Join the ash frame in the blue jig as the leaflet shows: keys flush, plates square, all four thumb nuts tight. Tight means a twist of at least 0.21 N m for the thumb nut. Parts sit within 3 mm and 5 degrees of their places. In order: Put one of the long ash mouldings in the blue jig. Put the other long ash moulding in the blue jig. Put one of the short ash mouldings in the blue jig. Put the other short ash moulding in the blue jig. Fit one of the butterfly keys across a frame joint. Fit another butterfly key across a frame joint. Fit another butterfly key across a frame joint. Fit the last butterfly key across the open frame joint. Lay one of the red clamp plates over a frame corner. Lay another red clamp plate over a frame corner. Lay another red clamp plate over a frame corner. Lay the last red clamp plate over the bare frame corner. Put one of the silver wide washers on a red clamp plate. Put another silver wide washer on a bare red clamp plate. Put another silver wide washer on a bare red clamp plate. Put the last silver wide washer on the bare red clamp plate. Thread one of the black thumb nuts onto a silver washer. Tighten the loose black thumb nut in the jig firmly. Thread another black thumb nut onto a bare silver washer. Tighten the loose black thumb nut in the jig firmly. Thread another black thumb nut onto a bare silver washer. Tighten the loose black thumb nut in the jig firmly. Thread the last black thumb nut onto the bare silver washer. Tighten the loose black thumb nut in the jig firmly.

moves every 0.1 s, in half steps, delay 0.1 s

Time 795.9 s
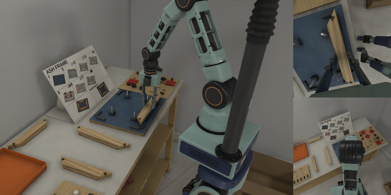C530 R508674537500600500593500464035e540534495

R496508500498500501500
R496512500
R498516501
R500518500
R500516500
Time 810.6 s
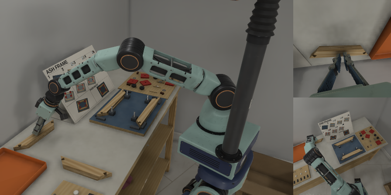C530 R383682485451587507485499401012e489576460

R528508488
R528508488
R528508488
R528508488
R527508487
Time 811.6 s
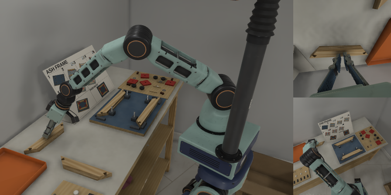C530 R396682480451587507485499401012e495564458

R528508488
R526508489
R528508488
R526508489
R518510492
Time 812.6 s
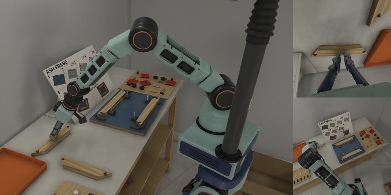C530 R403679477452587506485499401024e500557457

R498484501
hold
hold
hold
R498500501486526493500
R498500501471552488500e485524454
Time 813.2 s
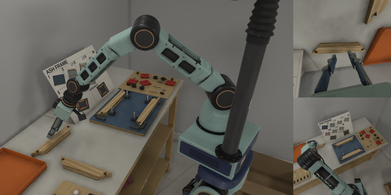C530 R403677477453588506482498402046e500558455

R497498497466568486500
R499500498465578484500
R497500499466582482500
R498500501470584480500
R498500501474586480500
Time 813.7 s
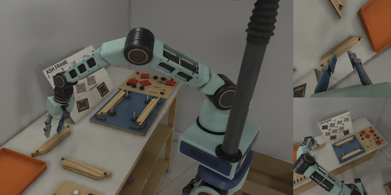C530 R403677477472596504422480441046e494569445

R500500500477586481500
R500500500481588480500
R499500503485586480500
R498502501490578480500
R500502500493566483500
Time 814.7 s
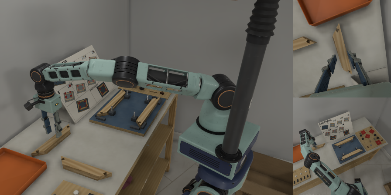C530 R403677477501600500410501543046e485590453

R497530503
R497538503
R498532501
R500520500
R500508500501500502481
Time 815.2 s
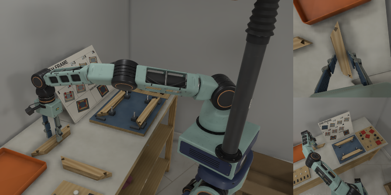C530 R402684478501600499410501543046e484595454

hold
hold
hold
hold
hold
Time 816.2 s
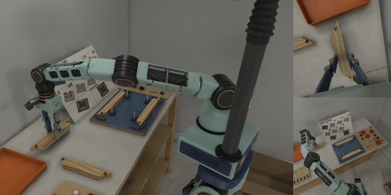C530 R403672478499600499409500541035e486587452

R550422527499458498500e531418481
R583460543500434500500
R601484551500420500500
R604494552501416497500
R605502554501414497500
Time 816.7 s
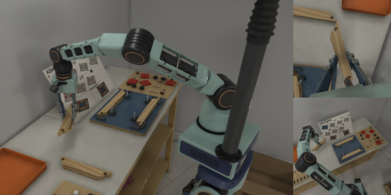C530 R424660490499600499402499482035e497561449

R607502555501410497500
R607500555501412497500
R611500558501412497500
R610500556499422498500e553448539
R610500556499434498500
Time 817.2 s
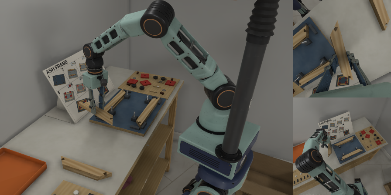C530 R454661506500600499447499415035e513543460

R595506547500460500500
R574514538502484499500
R547528524501498497500
R523540514
R511548506
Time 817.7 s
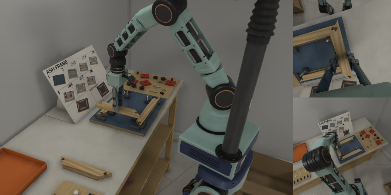C530 R472667515500600499463499407035e518539467

R503548501
R500532500
R500510500
hold
hold
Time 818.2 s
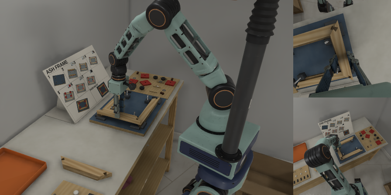C530 R472674515500600499463499407035e515542469

R499504498500498500500
R498508496
R498510496
R499510498
R501510502
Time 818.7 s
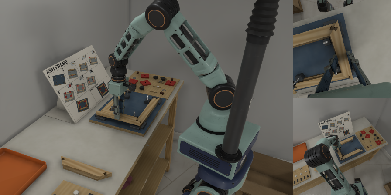C530 R472676514500600499464499407035e514543469

R502508504
R502510504503500501500
R501514502
R500514500500500500500
R500512500
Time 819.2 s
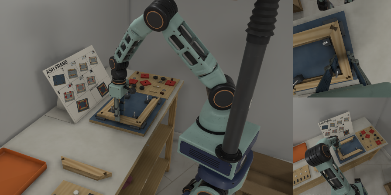C530 R472679515500600500464500407035e512544470

R500508500
hold
hold
R500502500500500500515
hold
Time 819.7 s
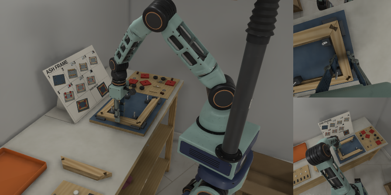C530 R472680515500600500464500407035e512545471

hold
hold
hold
hold
R500484500e504494490
R500458500e518482482
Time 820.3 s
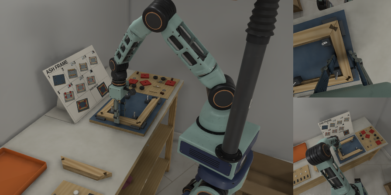C530 R472680515500600500464500407050e512544470

R493440483500500500497e528472473
R483438455e531470459
R472456427
R463478407
R461494401
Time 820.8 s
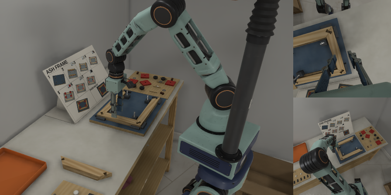C530 R468667503500600500464500407047e519538459

R459500400
R457500397
R460500398
R462500399e496510448
R460500398
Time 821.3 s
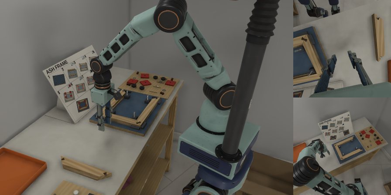C530 R457666475500600500464500407047e518540445

R459500396
R460500398
R460504399
R463510405
R470518422
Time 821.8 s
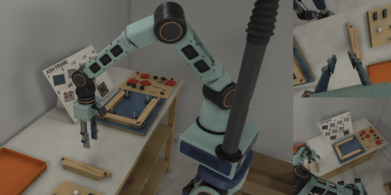C530 R447667447501600500464500407047e516545433

R478524442e485528469
R485532465e484526478
R492542480e482524488
R495536493e485516495
R499518498
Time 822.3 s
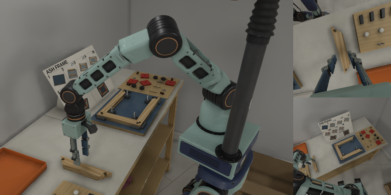C530 R443676435501600500464500407047e512552427

hold
hold
hold
R501514502
R503530503
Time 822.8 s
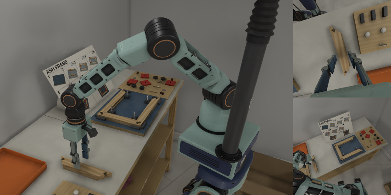C530 R443677435500600500464500407047e511552427

R503538501
R500534500
R500518500
R501506502500502500479
R500502500
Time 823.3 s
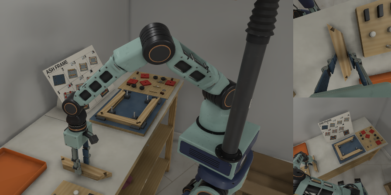C530 R443684435500600500463500407047e508556427

R500500500500500500500
R500500500
hold
hold
R500494500
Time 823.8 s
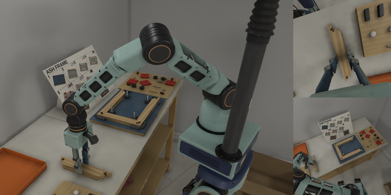C530 R443685435500600500463500407035e508556427

R500466500
R501432502
R504404509
R511396521
R525424561e538454528
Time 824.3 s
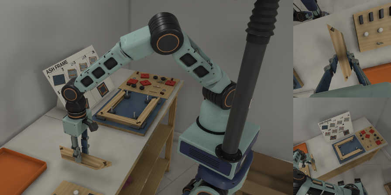C530 R444665438500600500463500407035e517545430

R541464598e525464539
R546488617e517470551
R548496621e513478551
R548500621
R547500619
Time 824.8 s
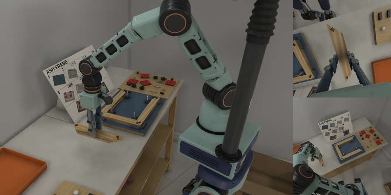C530 R455660468500600499463499407035e522538444

R547500619
R548500616
R547500619
R548500621e496500547
R546500617e493504546
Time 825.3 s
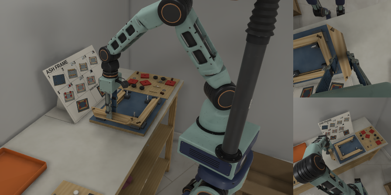C530 R468660501500600499463499407035e522536459

R548500616e494506552
R546498617e493510555
R547498619
R547500619
R546500617
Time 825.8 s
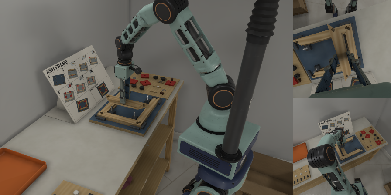C530 R480660534500600499463499407035e520539475

R549498618502500499500
R548500615
R546502615e495534567
R543504610e495536565
R538508590
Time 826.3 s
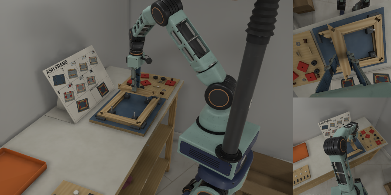C530 R493661566501600499463499407035e519547495

R528516566
R517530541
R508540525
R503546512
R501544502
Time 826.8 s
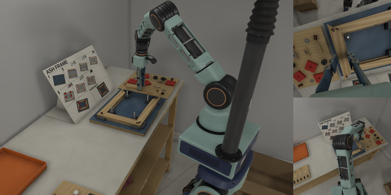C530 R497670577500600499463499407035e518555505

R499528498
hold
hold
hold
R498500501502498504500
R498502501502498506500
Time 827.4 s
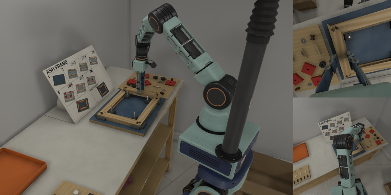C530 R497674577500600500463499407035e517556506

R498500501
R498502501502498504500
R498508501
R500510500
R499510498
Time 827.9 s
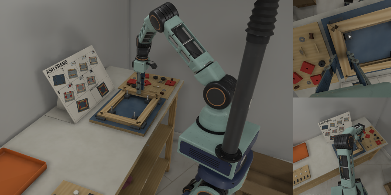C530 R496675577497600501465500406035e518555506

R498508496
R500512496
R501516497
R501518497
R500524500
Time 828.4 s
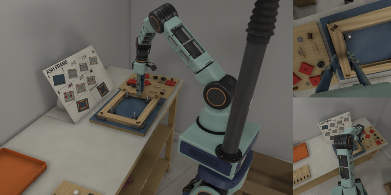C530 R496677577497600502465500406036e517556506

R500522500
hold
hold
R500500500500500500500
hold
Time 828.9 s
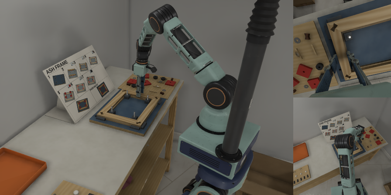C530 R496679577496600500464499407035e518557508

hold
hold
R500500500500500500515
hold
hold
hold
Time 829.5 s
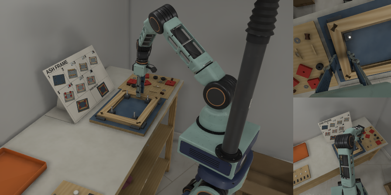C530 R496679577496600500464499407048e518557508

R500498500
R500482500
R501458497501500497476
R502444478501504497500
R503444449500508500500
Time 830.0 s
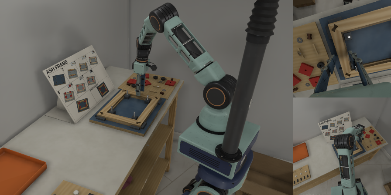C530 R496673576497600501464500407046e519552503

R505458424500510500500
R506474404497514499500
R505486398497516499500
R505492398497516499500
R506492396497516497500e515464431
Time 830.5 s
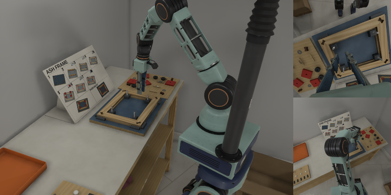C530 R498664552497600501453500412026e525538485

R506492396497516497500e519468431
R505492398497514499500e529470438
R507492397497514499500
R505492398497516497500
R506492400497516497500
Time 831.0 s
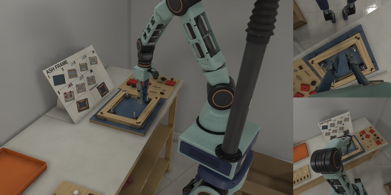C530 R500662524498600500440499420026e534529468

R505494409498514496500
R506494420499512498500
R502496454
R502498484497502499500
hold
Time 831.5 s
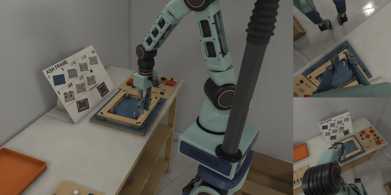C530 R502660504500600501433500426026e543525461

hold
hold
B501497500
B502494500
B504490500
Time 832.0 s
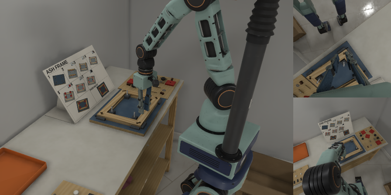C530 R502660505500600500432500426026e543525462

B505486500
B507482500
B508480500
B509477500
B509474500
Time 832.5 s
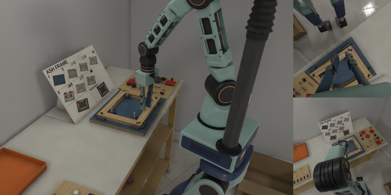C530 R505660514500600500432500426026e546525472

B510471500
B511469500
B512467500
B513465500
B514464501
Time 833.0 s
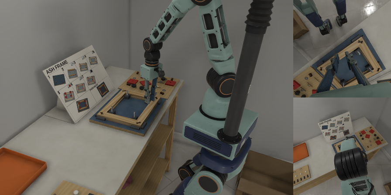C530 R511660532500600500432500426026e552525490

B514463501
B514463500
B514461500
B514461500
B514462500
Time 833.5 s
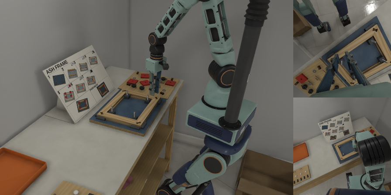C530 R517660553500600500432500426026e558525512

B513464500
B513465500
B513467500
B512468500
B511469500
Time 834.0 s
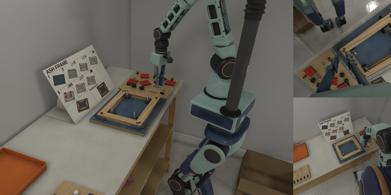C530 R523660573500600500432500426026e564525531

B510473500
B509476500
B508479500
B507482500
B506485500
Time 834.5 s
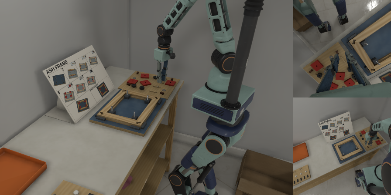C530 R527660587500600499432500426026e568525545

B504488500
B503492500
B501495500
hold
hold
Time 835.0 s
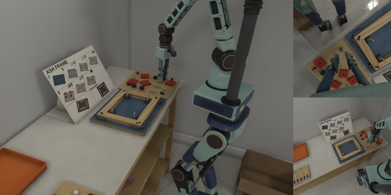C530 R529660592500600499432500426026e570525549

hold
hold
hold
R501524502
R502550504500498500500
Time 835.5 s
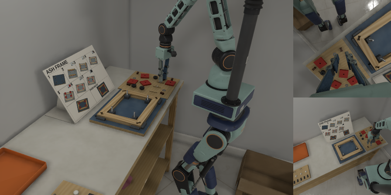C530 R529661592500600500432500426026e567526549

R502568506
R504574505502498499500
R502562504
R501546502
R501534502
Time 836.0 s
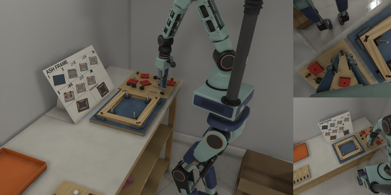C530 R530678593501600500434501425026e553533554

R500528500
R498518501
hold
R500502500
hold
